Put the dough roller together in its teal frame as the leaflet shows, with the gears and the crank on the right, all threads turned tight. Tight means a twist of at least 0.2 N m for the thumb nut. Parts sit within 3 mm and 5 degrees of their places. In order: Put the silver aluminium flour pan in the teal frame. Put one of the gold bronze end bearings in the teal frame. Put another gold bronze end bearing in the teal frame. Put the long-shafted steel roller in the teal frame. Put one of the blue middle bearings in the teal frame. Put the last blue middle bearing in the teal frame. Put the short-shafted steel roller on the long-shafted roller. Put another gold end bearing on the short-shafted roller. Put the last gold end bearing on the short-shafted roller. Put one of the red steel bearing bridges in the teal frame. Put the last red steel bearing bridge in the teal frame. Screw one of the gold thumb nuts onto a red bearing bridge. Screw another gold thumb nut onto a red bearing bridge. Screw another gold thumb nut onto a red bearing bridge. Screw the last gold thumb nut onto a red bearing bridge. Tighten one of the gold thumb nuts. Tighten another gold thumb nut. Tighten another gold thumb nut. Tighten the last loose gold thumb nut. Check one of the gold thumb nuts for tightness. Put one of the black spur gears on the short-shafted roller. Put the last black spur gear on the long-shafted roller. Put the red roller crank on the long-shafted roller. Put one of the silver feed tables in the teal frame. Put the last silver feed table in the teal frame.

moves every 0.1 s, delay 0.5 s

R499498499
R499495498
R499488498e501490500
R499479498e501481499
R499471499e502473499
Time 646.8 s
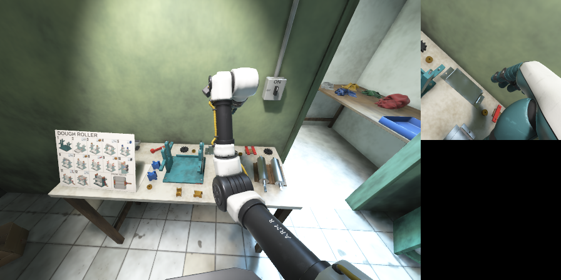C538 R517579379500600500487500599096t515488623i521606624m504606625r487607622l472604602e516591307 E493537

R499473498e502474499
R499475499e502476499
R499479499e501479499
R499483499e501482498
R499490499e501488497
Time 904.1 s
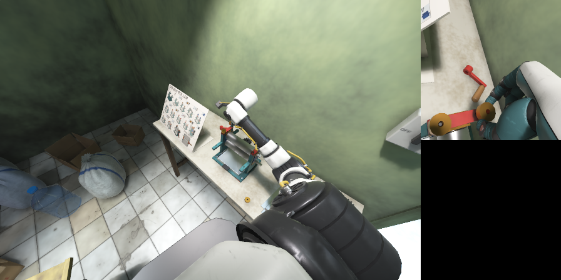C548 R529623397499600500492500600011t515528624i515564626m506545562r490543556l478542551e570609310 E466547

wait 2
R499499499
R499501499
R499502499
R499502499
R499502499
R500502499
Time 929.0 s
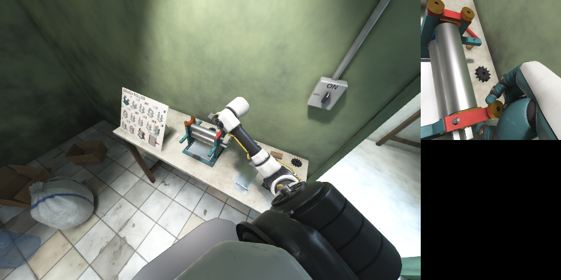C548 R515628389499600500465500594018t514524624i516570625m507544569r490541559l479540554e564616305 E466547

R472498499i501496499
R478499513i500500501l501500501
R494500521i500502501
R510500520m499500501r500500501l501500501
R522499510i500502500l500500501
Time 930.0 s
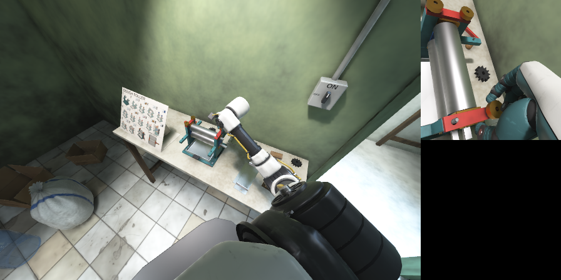C548 R515628389499600500465500594019t515523624i516572626m506543573r490540565l479539558e564616305 E466547

R472498500m500501501
R478500513
R494500521i500502500
R510500520i500502501
R522498510
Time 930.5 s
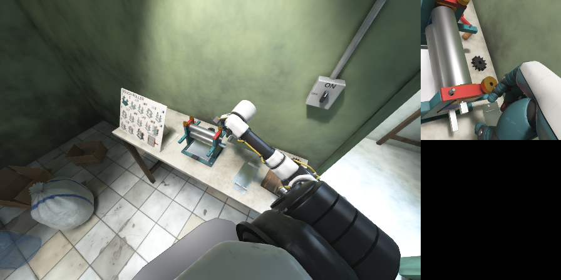C548 R518628382500600501466499594018t515523624i515569625m506543573r490540565l478539559e575611302 E466547

R526498498i498501500
R518498484
R504499475i499493499
R488498477i500494499
R476498486i501493500
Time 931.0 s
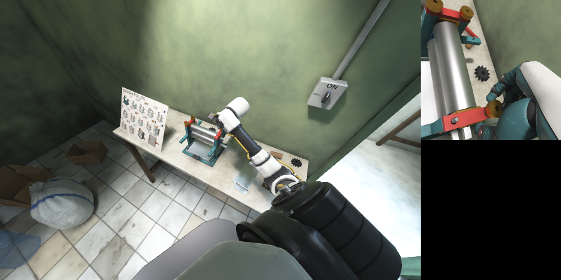C548 R515628389499600500465500594020t515523624i516572626m506544574r490540565l478539559e564616305 E466547

R472499500i501496500
R478500513
R494500521i500502500
R510499520i500503500r500500501
R521499510i500504500l500500501
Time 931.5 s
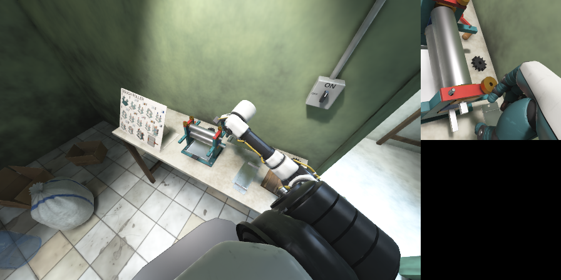C548 R518628382500600501466499594018t515523624i515568625m506544574r490540565l478539559e575611302 E466547

R527499498i498503500
R519499484
R507498476i499493500
R498497481i500494500
R495498491i501493500
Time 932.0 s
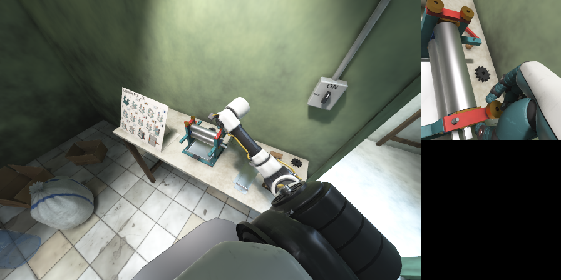C548 R515628389499600500465500594019t515523624i516571626m506544574r490540566l478539559e564616305 E466547

Ri501495499
hold
Ri501500500
R494499498i500502500
R484500495499499499500i500503501
